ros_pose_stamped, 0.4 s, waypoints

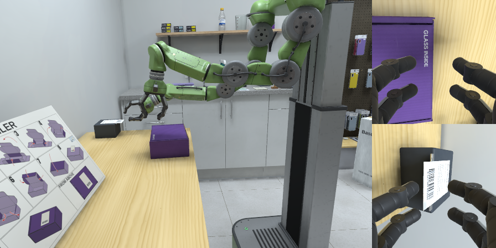R 773 -268 108, 89 9 -44, 44 4 90, 32, tips 18 -24 146, 18 24 147, -18 24 147, -18 -24 146. L 622 53 172, 17 0 -98, 98 1 17, 40, tips 18 28 147, 18 -28 147, -18 -27 146, -18 28 146. Base. Camera 552 1085 404, -6 -96 -26, -100 8 -4
right_pose: {position: {x: 0.7729, y: -0.2680, z: 0.1079}, orientation: {x: 0.570, y: 0.628, z: 0.393, w: 0.355}}
right_gripper: {position: 0.0318}
right_thumb: {thumb_x: 0.0182, thumb_y: -0.0241, thumb_z: 0.1464}
right_index: {index_x: 0.0184, index_y: 0.0236, index_z: 0.1471}
right_middle: {middle_x: -0.0184, middle_y: 0.0243, middle_z: 0.1468}
right_ring: {ring_x: -0.0184, ring_y: -0.0245, ring_z: 0.1465}
left_pose: {position: {x: 0.6219, y: 0.0534, z: 0.1724}, orientation: {x: 0.700, y: 0.708, z: 0.061, w: 0.063}}
left_gripper: {position: 0.0403}
left_thumb: {thumb_x: 0.0181, thumb_y: 0.0282, thumb_z: 0.1466}
left_index: {index_x: 0.0184, index_y: -0.0280, index_z: 0.1467}
left_middle: {middle_x: -0.0184, middle_y: -0.0275, middle_z: 0.1463}
left_ring: {ring_x: -0.0184, ring_y: 0.0277, ring_z: 0.1463}
base: {forward: 0.0000, left: 0.0000, turn_left: 0.000}

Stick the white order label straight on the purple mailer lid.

right_pose: {position: {x: 0.7869, y: -0.2676, z: 0.0801}, orientation: {x: 0.528, y: 0.579, z: 0.459, w: 0.418}}
right_gripper: {position: 0.0163}
right_thumb: {thumb_x: 0.0182, thumb_y: -0.0181, thumb_z: 0.1462}
right_index: {index_x: 0.0184, index_y: 0.0162, index_z: 0.1467}
right_middle: {middle_x: -0.0184, middle_y: 0.0169, middle_z: 0.1466}
right_ring: {ring_x: -0.0184, ring_y: -0.0183, ring_z: 0.1463}
left_gripper: {position: 0.0407}
left_thumb: {thumb_x: 0.0181, thumb_y: 0.0284, thumb_z: 0.1467}
left_index: {index_x: 0.0184, index_y: -0.0278, index_z: 0.1466}
left_middle: {middle_x: -0.0184, middle_y: -0.0275, middle_z: 0.1464}
left_ring: {ring_x: -0.0184, ring_y: 0.0280, ring_z: 0.1464}
base: {forward: 0.0000, left: -0.0001, turn_left: 0.000}
